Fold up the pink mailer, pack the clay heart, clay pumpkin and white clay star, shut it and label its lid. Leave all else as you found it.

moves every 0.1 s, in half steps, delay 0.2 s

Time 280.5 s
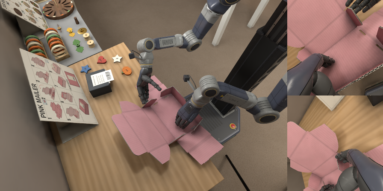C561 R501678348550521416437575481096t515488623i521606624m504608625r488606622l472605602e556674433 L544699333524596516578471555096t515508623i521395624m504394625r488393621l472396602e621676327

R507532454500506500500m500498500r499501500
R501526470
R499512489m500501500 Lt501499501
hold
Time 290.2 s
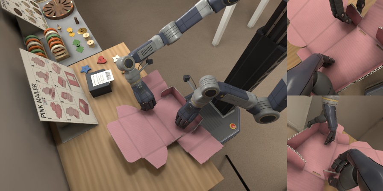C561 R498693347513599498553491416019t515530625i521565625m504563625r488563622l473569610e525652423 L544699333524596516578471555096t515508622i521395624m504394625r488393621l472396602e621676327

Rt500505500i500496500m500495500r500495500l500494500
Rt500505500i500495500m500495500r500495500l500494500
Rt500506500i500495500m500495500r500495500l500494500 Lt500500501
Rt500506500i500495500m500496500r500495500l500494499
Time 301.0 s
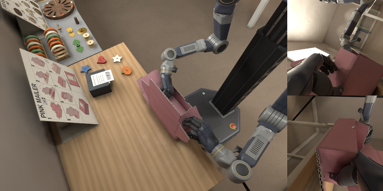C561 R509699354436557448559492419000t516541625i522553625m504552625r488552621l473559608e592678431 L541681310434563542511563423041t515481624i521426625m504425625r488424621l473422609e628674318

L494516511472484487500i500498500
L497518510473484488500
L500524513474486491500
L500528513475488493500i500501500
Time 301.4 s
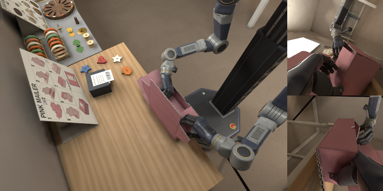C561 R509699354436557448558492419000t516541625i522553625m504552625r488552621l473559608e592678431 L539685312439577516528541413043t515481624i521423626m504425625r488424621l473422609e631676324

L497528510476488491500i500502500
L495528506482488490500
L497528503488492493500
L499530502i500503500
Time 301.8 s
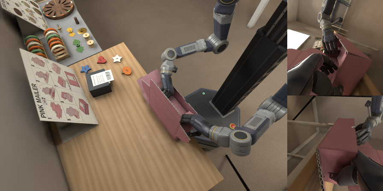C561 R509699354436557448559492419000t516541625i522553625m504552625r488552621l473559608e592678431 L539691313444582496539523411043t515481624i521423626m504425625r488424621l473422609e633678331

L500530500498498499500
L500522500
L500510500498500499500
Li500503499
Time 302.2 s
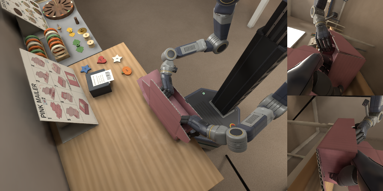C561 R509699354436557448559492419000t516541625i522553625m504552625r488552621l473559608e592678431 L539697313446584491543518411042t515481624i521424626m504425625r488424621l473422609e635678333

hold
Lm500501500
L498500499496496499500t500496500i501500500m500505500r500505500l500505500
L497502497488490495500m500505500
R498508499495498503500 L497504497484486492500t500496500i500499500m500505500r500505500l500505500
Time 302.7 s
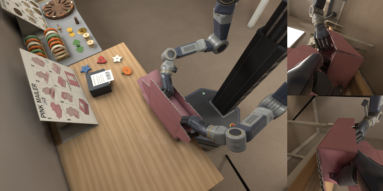C561 R509699354436557448559492419000t516541625i522553625m504552625r488552621l473559608e592678431 L539698313446584491542518411042t515481624i521424625m504425625r488424621l473422609e635678334

L497504497482486490500t500497500m500500499r500505500l500505500
R497508500 L495504496482486490500t500497500m500499500r500505500l500505500
L495504496482486490500t500497500r500505500l500505500
L495504496482486493500t500497500r500505500l500505500
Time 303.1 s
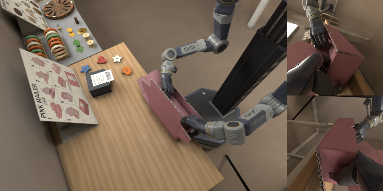C561 R509699354436556448559492420000t516541625i522553625m504552625r488552621l473559608e592678431 L538699312452585477551506414037t515477624i521423625m504428625r488430621l473428609e635678336

L495504496482486493500t500497500r499500500l500505500
L497502497487488494500t500497500l500505500
L500500497t499497500r500499500l500505500
L501498496500500500500t499497500l500505500
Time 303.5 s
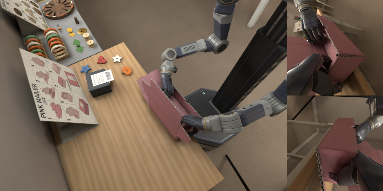C561 R509699354436556448559492419000t516541625i522553625m504552625r488552621l473559608e592678431 L538699311461583461559491420034t516474624i521422625m504427626r488434622l473435609e636678337

L502498494t500497500l500505500
L502498494t500497500l500505500
L504498495502500501500t500497500l500505500
L502498494t500497500l500500499
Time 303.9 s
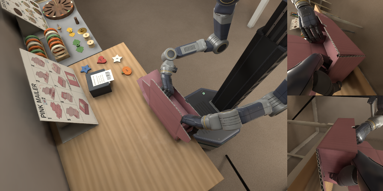C561 R509699354436556448559492420000t516541625i522553625m504552625r488552621l473559608e592678431 L538699310462583459561489421031t515470624i521422625m504426626r488432622l473441609e636678336

R497508500497498503500 Lt500497500l500499499
Lt500497500
Lt500497500
Lt500497500
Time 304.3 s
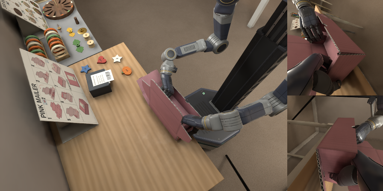C561 R509699354436556447559492420000t516541625i522553625m504552625r488553621l473559608e592678431 L538699310462583459561489421027t515467624i521422625m504426626r488432622l473441609e636678337

L501500498t500501500r500498500l499495501
Lt501490496i500506499m500505498l500487500
Lt502479491i500512499m500508498r500499500
Lt503472487i499516497m500510497r500502499
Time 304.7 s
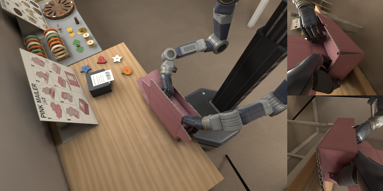C561 R509699354436556447559492420000t516541625i522553625m504552625r488553621l473559608e592678431 L538699310462583459561489421025t515465625i521422625m504426626r488432622l473441609e636678337

R498508499 Lt503475488r500503499
Lt502481492i500511498m500507498l500501500
Lt501494498i500503500m500502500r500500501l500501500
L499500504498500499500t500501500i501499500m500499500r500498501
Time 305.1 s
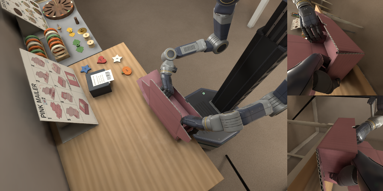C561 R509699353436556447559492420000t516541625i522553625m504552625r488553621l473559608e592678431 L538699309462583460561490421020t515461623i521425625m504427625r488431621l473428609e636678337

L499500504497498497500i500499500
L497500503r500499500
L496498505498498499500r500501500
hold
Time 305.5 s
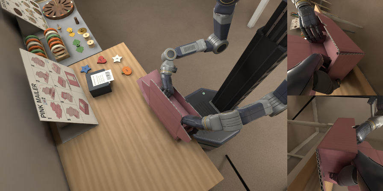C561 R509699353436556447559492420000t516541625i522553625m504552625r488553621l473559608e592678431 L538699310462583459561489421023t515464623i521424625m504427625r488430622l473429609e636678336

L500500503498498499500t500496499
hold
Lt501495499i500501500
Lt501494498
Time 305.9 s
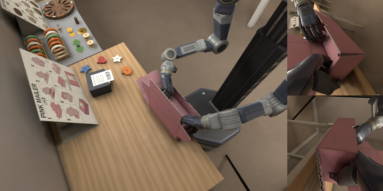C561 R509699353436556447559492420000t516541625i522553625m504552625r488553621l473559608e592678431 L538699310464583457562487423025t515465624i521423625m504426625r488431622l473429609e636678336

Lt500497499i500502500m500501500r500499499l499499500
L497502503502502501500t501488495i500507499m500504499
L499504504t502480492i500512498m500506498
L500502503502502501500t502479492i500510499
L500500503502502501500t503478491i500510499m501505499
L502500501t503475489i500512498
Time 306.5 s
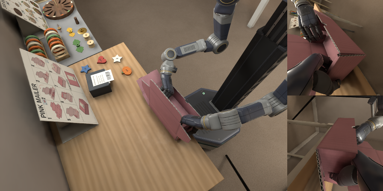C561 R509699353436556447559492420000t516541625i522553625m504552625r488553621l473559608e592678431 L538699310463583458562488422022t515465623i521426625m504428625r488430621l472428609e636678336

L502498501t503474488m500506498
L503498500502502501500i499514497m500507498r500501500l500501500
L503498500
Rt505530485i497481490m501488494r501497499
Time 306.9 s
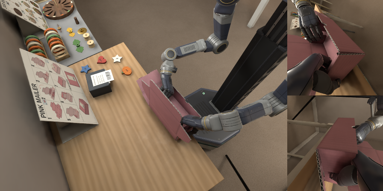C561 R509699353436556447559492420000t516541625i522553625m504552625r488553621l473559608e592678431 L538699310462583459561489422020t515463623i521426625m504429625r487430621l472428609e636678337

Lt503476489
hold
Rt504530486i498482491m498489494
hold
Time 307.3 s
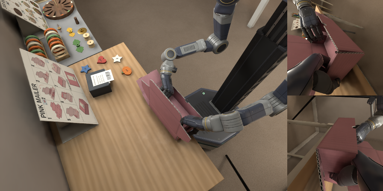C561 R509699353436556447559492420000t516541625i521553625m507553626r488553622l473559608e592678431 L538699309461583460561490421018t515461622i521427625m504429624r488431621l472429609e636678337

hold
Ri496480490m501488493 L499500504498498499500t502484494i500510498m500505499
Lt500495499i500503500m500501500
L498500506497498497500t500501500i500499500m500499500r500499500l500499500
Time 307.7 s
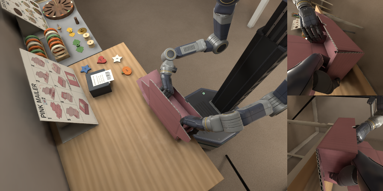C561 R509699353436556447559492420000t516541625i524553625m504552626r489553622l473559608e592678431 L538699309461583460561490421016t515460622i521428625m504430624r488431621l472429609e636678337

Ri498481491m499489494 L498500506r500501500l500501500
L498498506i500499500m500499500l500501500
Ri499483492m498489494 L497498503498498499500l500501500
Ri501485493
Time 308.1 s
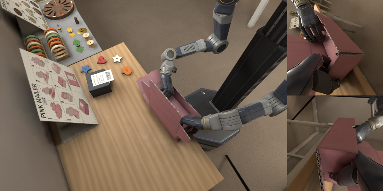C561 R509699353436556447559492420000t516541625i521553625m507552626r489553622l473559608e592678431 L538699310463583458562488422021t515464623i521427625m504429624r488430621l472428609e636678336

Lt501495499
Lt501494498
Rm501488493
Lt501502500i501500500m500500501r500501500l500502500
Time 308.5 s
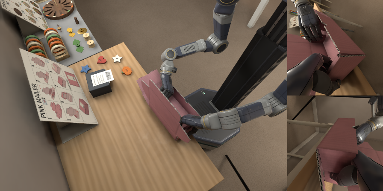C561 R509699353436556447559492420000t516541625i518554625m505553626r489553622l473559608e592678431 L538699310464583457562487423023t515465623i521426625m504429624r488432621l472429609e636678336

L500502503t500502500i500501500r500500501l500501500
L499504504502502501500t501490497i500507499m500503500
L500504503t502477491i499513498m500506498l500499500
L503500500502502501500t503471487i500514496m501507497
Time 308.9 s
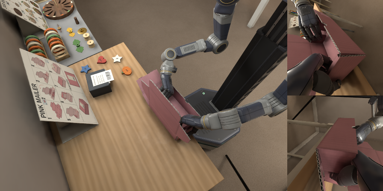C561 R509699353436556447559492420000t516541625i518554625m507553626r489553622l473559608e592678431 L538699310464583458562488423025t515467624i521426625m504428625r488432621l472430609e636678336

L503498500t504473488i500513497
L502498501i500513497m500506498r500501499l500501500
L502498501
L502498501502502501500t503477490i499513497
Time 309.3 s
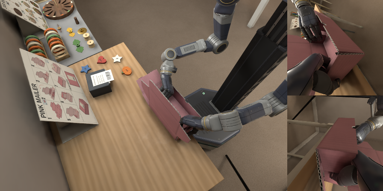C561 R509699353436556447559492420000t516541625i518554625m507553626r489553622l473559608e592678431 L538699309462583459561489422016t515462622i521430625m504431624r488432622l473430609e636678336

Lm500506499
L502498504i500513497m501506499r500501500l500501500
L501498506m501507498
Rt504529486i502484493m498487493 Lt503479491i500512497r500502500l500502500
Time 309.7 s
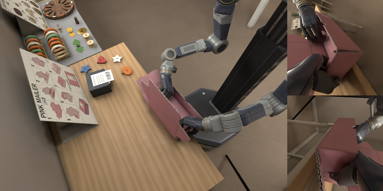C561 R508699353436556447559492420000t516541625i518554625m507553626r489553622l473559608e592678431 L538699309462583460561490421011t515458622i521432624m504432624r488433621l473431609e636678336

Lm500506498
Li499510497m500506498r500502500l500502500
Ri498482491m497487492r500497499 Lt503480490r500502500l500502500
Li499510497m500506498
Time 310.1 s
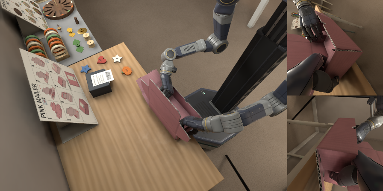C561 R508699353436555447559492420000t517541625i522554625m508553626r489553622l473559608e592678431 L538699309462583460561490421005t515455621i521436624m504435624r488434621l473432609e636678336

Lt504480490r500503499
Ri503483492m503490494 Lr500504499
Lm500506498l500501500
Rt505524489i504486494m503491495 L501502506503506505500t503484493i500508498m500505499r500502499
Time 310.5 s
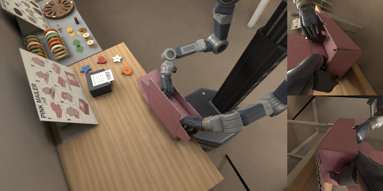C561 R509699353436556447559492420000t514542624i516554625m501552625r488552622l473559608e592678431 L538699309462583460561490421005t515455621i520436624m504435624r487435621l473434609e636678336

Rt504520492i504488495r500497499 L503506505510518513500t503487495i500506499m500503500
Rt503517494i502489496m502491496r500498499 L503508505515524520500t503490496i500504499r500501500
Rt502516494l500501501 L502508504515526523500t502491497i500504499m500502499
Rt501515495i499490496m502492496 L502510504512520517500t502492497i500503499
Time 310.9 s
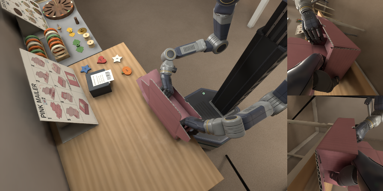C561 R508699353436555447559492420000t516542624i521555625m503553625r488553622l473559608e592678431 L538700309455582465556495417005t515456622i520436624m504436625r487436621l473435609e636678337

R500508500t501514495 L501514506t502493497i500502499m500501499
Rt501513495l500499500 L501518506502504501500t502494498r500501500
L501520506i500501500m501500500
L501524506
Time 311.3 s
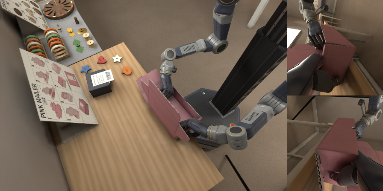C561 R508699353436556447559492420000t516541625i520555625m504553626r488553622l473560609e592678431 L538701309442578478545508411005t514457622i520436624m504436624r487436621l473435609e637678338

Rt500513496i500491497l500499500 L500528503t502492497i500502499r500501500
Rr500499500 L499528502l500501500
Lm499501500
Rl500499500 Li500502500r500501500
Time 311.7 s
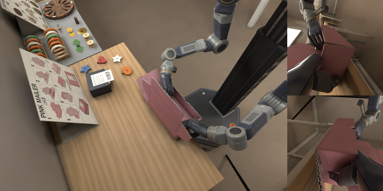C561 R509699354436555447560492420000t516540625i521554625m505552626r488552622l472559609e592678431 L539702309442579479545509411006t513458622i520436624m505436624r487437621l473435609e637678338

hold
hold
R498504499t500509497i500494497m500495497 L497522503493500502500t504489496i500504499r501502499
R497500500t500503499i500498499m500498499r500499500 L497522503490498500500t505480491i500509497m500504498r501503499
R496496502t500499500i500501500m500501500r500501500l500501500 L499520504488498498500t506476488i500511496m501505498r501504499
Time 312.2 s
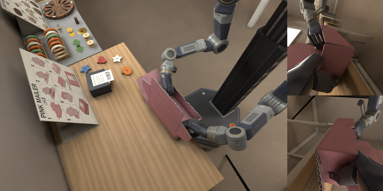C561 R509699354436555447559492420000t516540625i521554626m505553626r488553622l472558609e592678431 L539702309443579479545509411006t513457622i520436624m504437624r487437622l473436609e636678338

R495492503t500498500i500502500m500502500r500503500l500503500 L498520506488496498500r500503499
R495494506t500497500i500503500m500503500r500504500l500505500 L498518506488496498500
R495498506t499495500i500505500m500504500r500505500l500505500 L499516507490496500500
R496500505t499488499i500512500m500511499r500510499l500508500 L501516506492498501500r500503499
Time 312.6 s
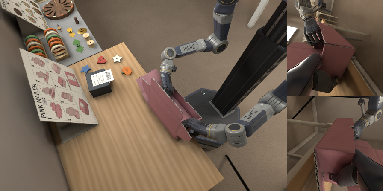C561 R508698354436555446560492420002t516538625i521556626m505554626r488554622l472559609e592678431 L539702309445580475547505412004t513456622i521437624m504437624r488438621l473436609e637678339

R498500506t499482499i500516500m500519500r500520500l498517500
R496500507i500514500m500516500r500516500l500514500
R498496509
R507476516r500503499
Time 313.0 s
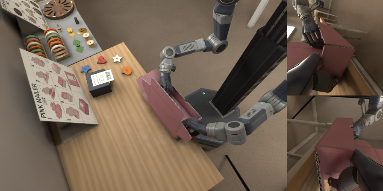C561 R507698355436554446560492420025t515527625i521567625m505566625r488566622l472570610e592678431 L539702309446579471549502413004t513456622i521437624m505437624r487438621l473436609e637678340

R516452521l501500500
R517442524
R512444523498500499500
R504448521496498489500m499500500
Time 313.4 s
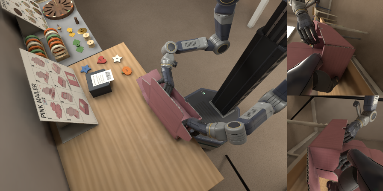C561 R509690359436554446560492420042t515518624i521575625m505575626r488576621l472578609e594677430 L539702309446579471548502413004t513456622i521437624m505437624r487438621l473436609e637678340

R495452519495494478500
R489452520496492471500
R488452521494492467500
R484454523492492465500e418496544
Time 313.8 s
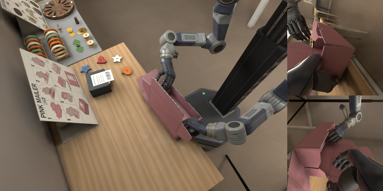C561 R510679364444560443560483422042t515518624i521575625m504575626r488576621l473578609e589678431 L539702309446579471548502413004t513456622i521437624m505437624r487438621l473436609e637678340

R483456524494492464500
R480464528494492464500
R480470528492492465500
R480482530492492465500
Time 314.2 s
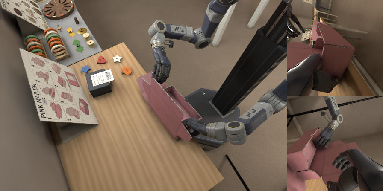C561 R507669369465570437558463427042t515518624i521575625m504575626r488576621l473578609e571677440 L539702309446579471549502413004t513456622i521437624m505437624r487438621l473436609e637678340

R480492530492492465500
R476500535492492465500
R475508539492492465500
R472514544492492465500
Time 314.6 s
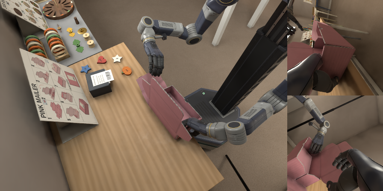C561 R504666374486572432551447432042t515518624i521575625m504575626r488576621l473578609e560674446 L539702309446579471548502413004t513456622i521437624m505437624r487438621l473436609e637678340

R468516549494492464500
R467522553495492465500
R466532555494492469500
R462548549495496481500
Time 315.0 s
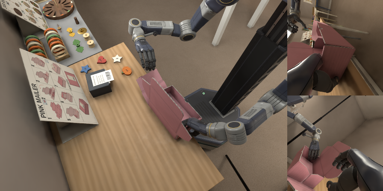C561 R498669385513568428536429440042t515518624i521575625m504575626r488576621l473578609e552670449 L539702309446579471548502413004t513456622i521437624m505437624r487438621l473436609e637678340

R460562542
R466570532501500498500
R472570521
R480562509502502501500
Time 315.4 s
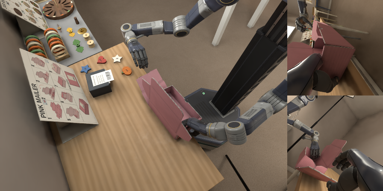C561 R490680395523563426528423443042t515518624i521575625m504575626r488576621l473578609e543664451 L539702309446579471548502413004t513456622i521437624m505437624r487438621l473436609e637678340

R490554497500502503500
R505544475495502509500
R517530457489500517500e513514487
R524500452483494517500e513514487
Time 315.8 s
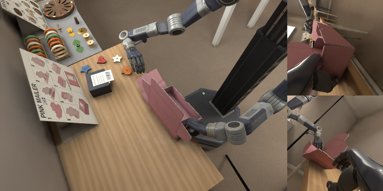C561 R486693396522563425529423444042t515518624i521575625m504575626r488576621l473578609e535660449 L539702309446579471548502413004t513456622i521437624m505437624r487438621l473436609e637678340

R524472452480490512500
R525456448478486508500
R531454443478480508500
R535456438481478510500
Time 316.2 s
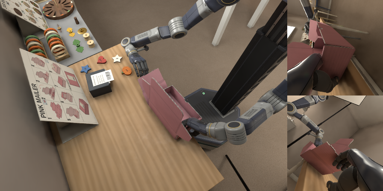C561 R491691385519554418540419456042t515518624i521575625m504575626r488576621l473578609e538662446 L539702309446579471548501413004t513456622i521437624m505437624r487438621l473436609e637678340

R535460435484480510500
R536468434488482511500m501501499
R538476435494484513500
R537486442503490515500e508506491
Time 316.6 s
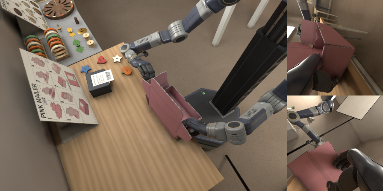C561 R498683373528545415550418472042t515518624i521575625m504575626r488576621l473578609e537663439 L539702309446579471548502413004t513456622i521437624m505437624r487438621l473436609e637678340

R532494451509498518500
R526500465513504519500m500500501
R521504471516508518500
R518508478519512518500
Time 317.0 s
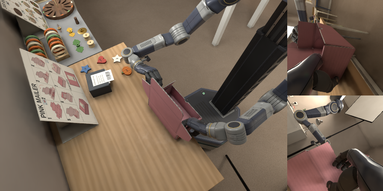C561 R506679359527552419563427475042t515518624i521574625m505576625r488576621l473578609e539665436 L539702309446579471548501413004t513456622i521437624m505437624r487438621l473436609e637678340

R514512483520516519500i500503500
R510514488522518521500
R509516492523516519500i500503500
R508516494523516519500i500502501
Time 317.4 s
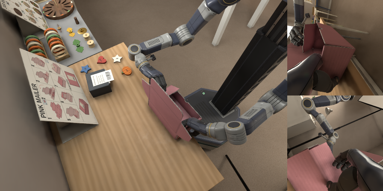C561 R509682355511566426569441458042t515518624i521575625m505576626r488576621l473578609e546669438 L539702309446579471549502413004t513456622i521437624m505437624r487438621l473436609e637678340

R508518494522516521500
R509522495519514521500i500499500
R511526496516512521500i500498500
R509528495518512520500i501498500
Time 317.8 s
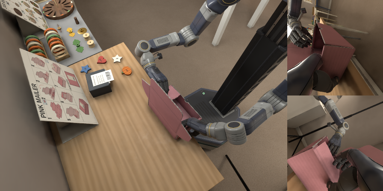C561 R510686354492578438571461441044t515518624i521578626m505576626r488576621l473578609e553672440 L539702309446579471549502413004t513456622i521437624m505437624r487438621l473436609e637678340

R505530494517514517500i501498500
R502530494514510511500i501498500
R503528497508506506500t501502500
R501528498503502503500i500498500
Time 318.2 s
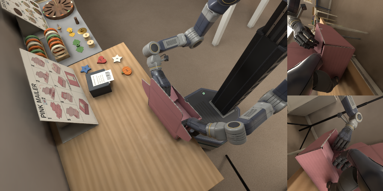C561 R511692354475583450569479430044t515517624i521576626m505576626r488576621l473578609e560675439 L539702309446579471549502413004t513456622i521437624m505437624r487438621l473436609e637678340

R500528500502500501500
R500518500i500498500
hold
Rt501503501i500498500
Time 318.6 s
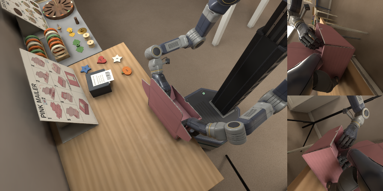C561 R511697354472584453568482429044t515517624i521576626m505576626r488576621l473578609e563675439 L539702309446579471549502413004t513456622i521437624m505437624r487438621l473436609e637678340

Rt501503500
R500504500502500501500t501501500m499495500r500496500l500497500
R500504500508506506500i500499500l500496500e503502505
R498504499514514511500m500494500r500496500
